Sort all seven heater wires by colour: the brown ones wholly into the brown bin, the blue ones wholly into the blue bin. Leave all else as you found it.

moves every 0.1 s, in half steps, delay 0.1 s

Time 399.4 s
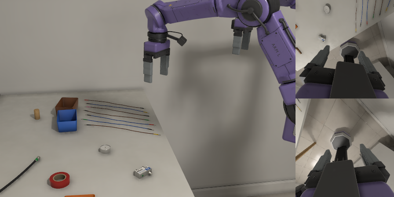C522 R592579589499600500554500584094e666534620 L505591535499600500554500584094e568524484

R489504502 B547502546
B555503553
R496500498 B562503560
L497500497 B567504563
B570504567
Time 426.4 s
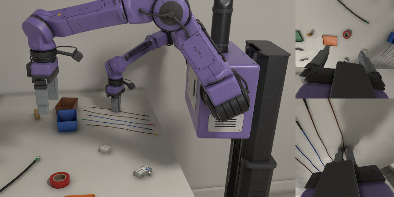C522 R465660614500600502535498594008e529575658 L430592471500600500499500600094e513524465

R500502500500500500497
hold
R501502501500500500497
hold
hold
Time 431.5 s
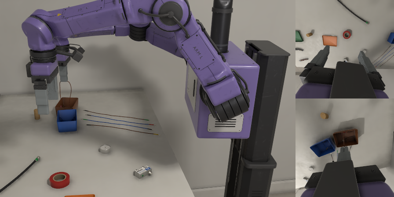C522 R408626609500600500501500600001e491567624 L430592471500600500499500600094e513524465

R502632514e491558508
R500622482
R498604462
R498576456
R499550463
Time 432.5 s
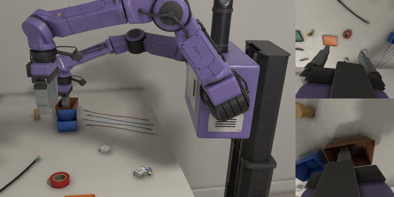C522 R408656606500600500501500600001e487578621 L430592471500600500499500600094e513524465

hold
R500498500500498500515
hold
hold
hold
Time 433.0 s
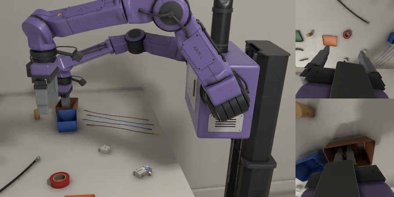C522 R408656606500600500500500600016e487578621 L430592471500600500499500600094e513524465

R499484499
R499446499
R509412498500502500506e514460519
R537398497500504500500
R568410493500508500500
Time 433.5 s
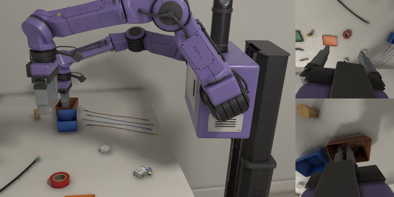C522 R409647605500600500501500600016e490572624 L430592471500600500499500600094e513524465

R602434492500510500500
R625460488499510499500
R640484486499510499500e590470586
R646500483500510497500e590488580
R646514483500510497500e588506575
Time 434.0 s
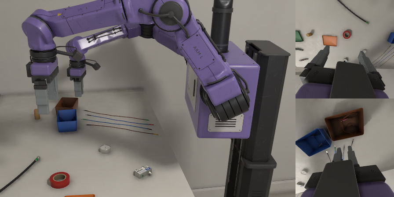C522 R430636604498600500507500600022e506563641 L430592471500600500499500600094e513524465

R644524485499510496500
R641538484499510496500
R628548485500510497500
R601554488500510497500
R570548491499508499500
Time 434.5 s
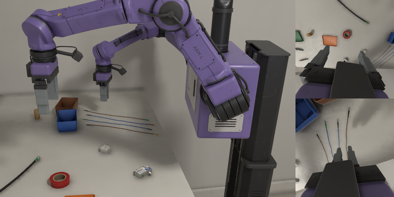C522 R458642601499600501514500599022e522567653 L430592471500600500499500600094e513524465

R539534495
hold
hold
hold
hold
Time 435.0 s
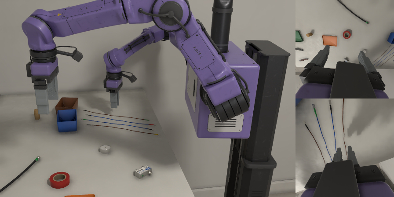C522 R465648600500600500517500599022e524569655 L430592471500600500499500600094e513524465

R500536500500502500500
R500568500e478518493
R500578500503502500500e474518491
R501560501504500499500
R500534500
hold
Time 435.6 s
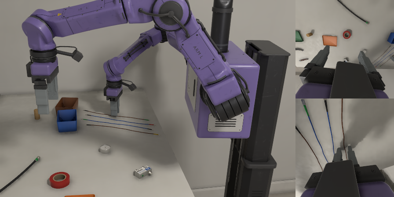C522 R465659600500600501518499598022e520571653 L430592471500600500499500600094e513524465

hold
hold
hold
R500502500500500500493
hold
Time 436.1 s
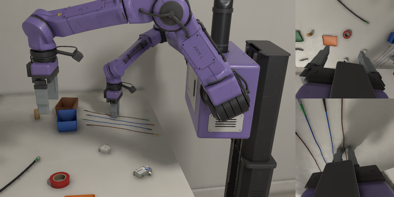C522 R465660600500600502518498598021e520571653 L430592471500600500499500600094e513524465

R500502500500500500495
hold
R500502500500500500497
hold
R501502501500500500497
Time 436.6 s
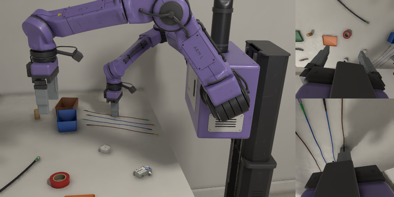C522 R465660600500600502518498598002e520571653 L430592471500600500499500600094e513524465

hold
R500496500
R500462500
R500422500
R500384500
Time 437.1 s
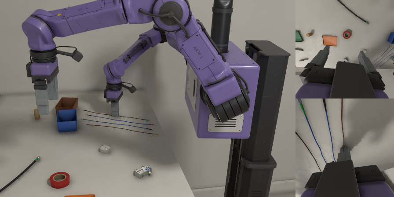C522 R465657600500600502518498598001e521570654 L430592471500600500499500600094e513524465

R501366499e529474506
R499366499e524472503
R493376498e514470498
R484394500
R473410500
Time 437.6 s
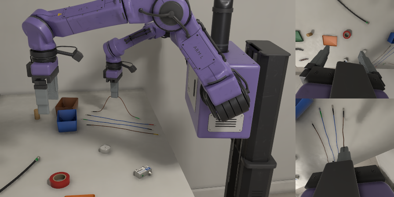C522 R464632600500600502518499598001e526564654 L430592471500600500499500600094e513523465

R460416500501498499500
R446416500500496500500
R431416500500494500500
R418420501500494500500e453458456
R405432501500494500500
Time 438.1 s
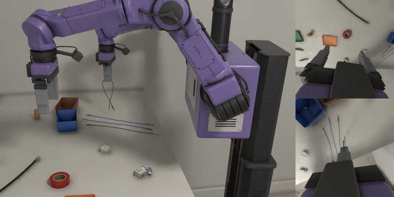C522 R454614600500600502516498599001e521555648 L430592471500600500499500600094e513523465

R397444501500492500500
R392458502499492501500
R389468502499492501500
R389482502499492501500e426504435
R391492501499492501500
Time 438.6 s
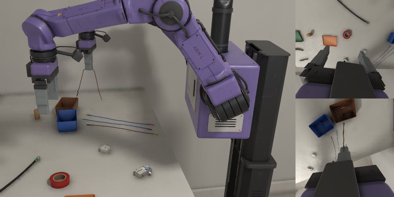C522 R433604601501600501511499599001e507550635 L430592471500600500499500600094e513523465

R399500501
R409502503500494503500
R423502504500494503500
R438502502
R452502503
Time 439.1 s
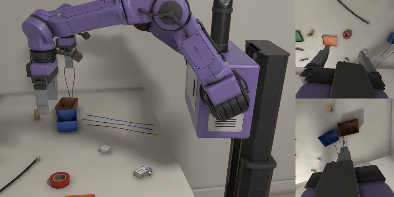C522 R414603601501600500506500600001e494554620 L430592471500600500499500600094e513523465

R464502502500498503500
R479500503
R490500501
hold
hold
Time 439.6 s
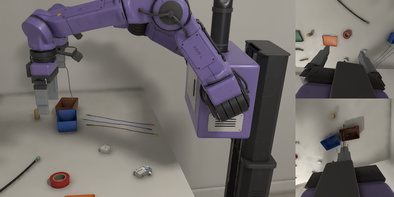C522 R408603601500600500505500600001e490556616 L430592471500600500499500600094e513523465

hold
hold
hold
hold
hold
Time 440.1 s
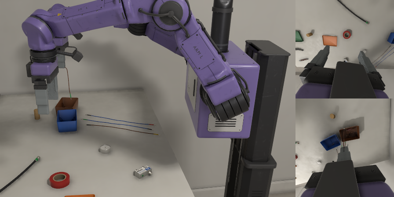C522 R408603601500600500505500600001e490556616 L430592471500600500499500600094e513523465

hold
hold
hold
R500506503
R501538510
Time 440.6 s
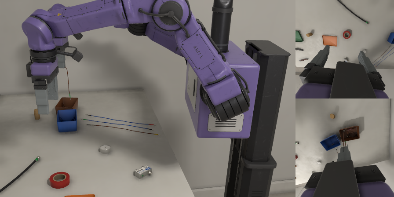C522 R408603601500600500505500600001e490556616 L430592471500600500499500600094e513523465

R500578521e500532527
R501610537e502546538
R503622551e500552543
R503626561500500500500
R506628558
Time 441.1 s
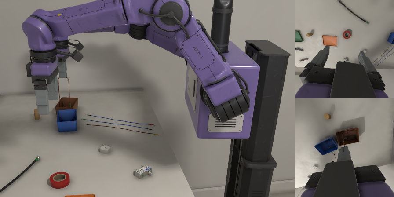C522 R408621607500600500505500600001e491564622 L430592471500600500499500600094e513524465

R505632539
R503632513
R500620482e486552494
R497600460
R496572456
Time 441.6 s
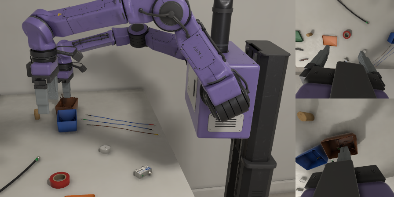C522 R408647611501600500504500600001e489575623 L430592471500600500499500600094e513524465

R498548464
R500526479
R501512489
hold
hold
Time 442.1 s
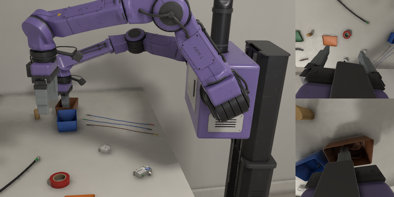C522 R408655606500600500505500600001e487577621 L430592471500600500499500600094e513524465

hold
R500500500500500500514
hold
R500496500
R500468500
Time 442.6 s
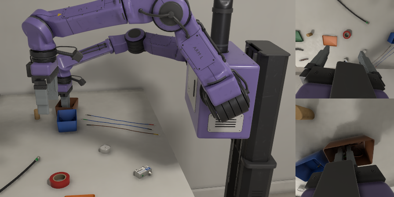C522 R408655606500600500505500600015e487577621 L430592471500600500499500600094e513524465

R501428499500500500507
R519406494500502500500
R545404487500506500500e538438546
R579426478500510500500e554442567
R604448472500510500500
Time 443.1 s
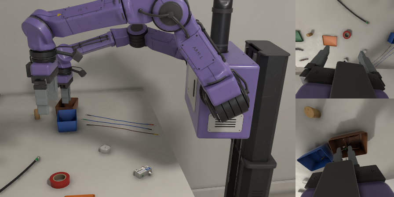C522 R412642604500600500506500600022e493567627 L430592471500600500499500600094e513524465

R620470466500510500500
R627484462500510497500
R631496461500512497500e569476559
R633506460500512497500e563490553
R631514461499512499500
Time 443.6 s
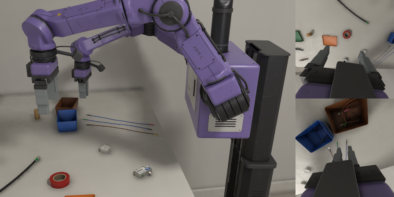C522 R436636598499600501514500599022e507560641 L430592471500600500499500600094e513524465

R630522462499510499500
R628532464499510499500
R624542462500510497500e542514532
R605548468500510497500
R578548476500510497500
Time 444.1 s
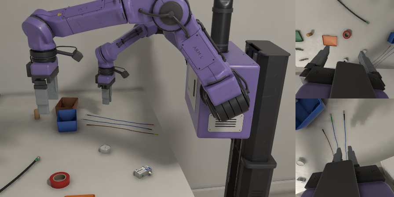C522 R462642591499600500521500598022e517562649 L430592471500600500499500600094e513524465

R548538487499508499500
hold
R510508496499502499500
hold
hold
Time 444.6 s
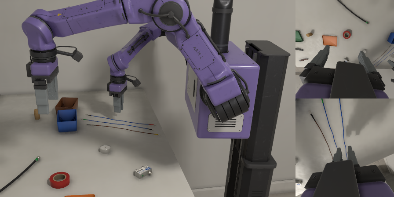C522 R470648588500600500526500597022e518563650 L430592471500600500499500600094e513524465

hold
R500536500
R500568500
R500578500503500500500e468522488
R500562500504500499500
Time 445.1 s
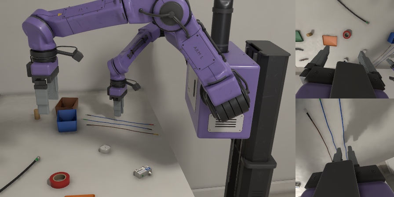C522 R470655588500600500526500597022e515565649 L430592471500600500499500600094e513524465

R501534501
hold
hold
hold
R500502500
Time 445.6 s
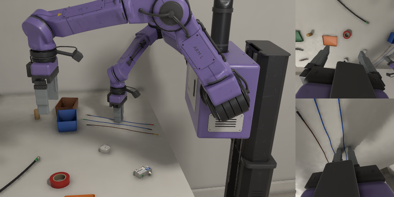C522 R470660588501600502526498597022e513566648 L430592471500600500499500600094e513523465

hold
R500502500500500500493
hold
R500502500500500500493
hold
R500502500500500500497
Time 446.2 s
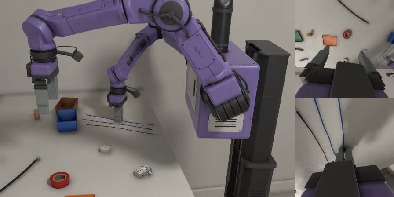C522 R470660588500600502526498597009e513566648 L430592471500600500499500600094e513524465

hold
R500502500500500500497
hold
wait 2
R500480500
R500442500
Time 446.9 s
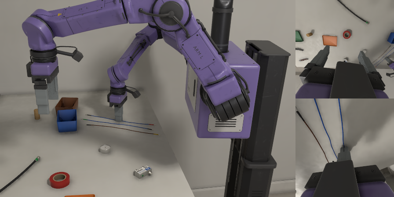C522 R470660588500600502526498597001e513566648 L430592471500600500499500600094e513524465

R500400500e533470511
R500374500e542462511
R499366499e538462507
R496370498e531462502
R490384495501498499500e519462494
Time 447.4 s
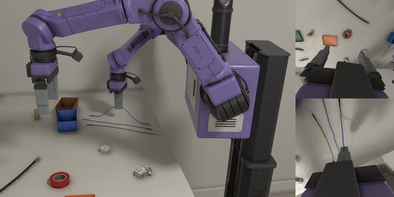C522 R470639588500600501526499597001e521559650 L430592471500600500499500600094e513524465

R482404492501496499500e504462486
R471414486501492499500e490460477
R456416480499488499500
R442416474499484499500
R430418469499482499500
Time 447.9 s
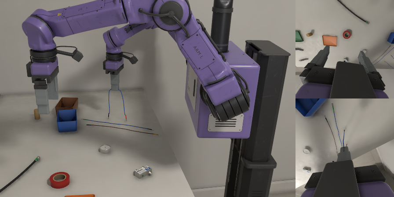C522 R465619586500600502521498598001e519551646 L430592471500600500499500600094e513523465

R417428464500480500500
R408438459499478501500e440474435
R402452456499476501500e435486432
R399462456499474501500e432496429
R398476457499474501500e431504425
